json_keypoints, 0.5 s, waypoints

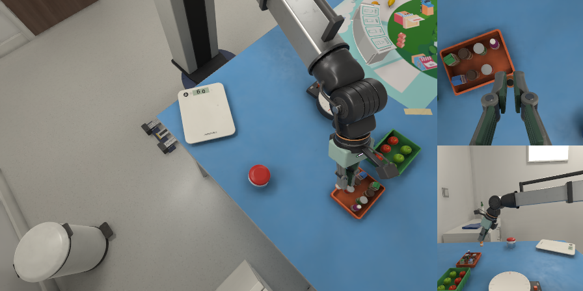R 944 -315 112, 47 -15 -87, -31 -95 0, 8. Base. Camera 859 -617 677, -33 22 -92, 67 74 -6
{"arm": {"points": [887.6, -296.6, 216.1, 948.6, -301.9, 111.9, 939.8, -328.5, 111.9]}, "base": [0.0, 0.0, 0.000]}

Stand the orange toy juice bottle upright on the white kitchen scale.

{"arm": {"points": [711.4, -332.2, 236.6, 768.7, -351.6, 132.5, 759.2, -369.2, 132.4]}}
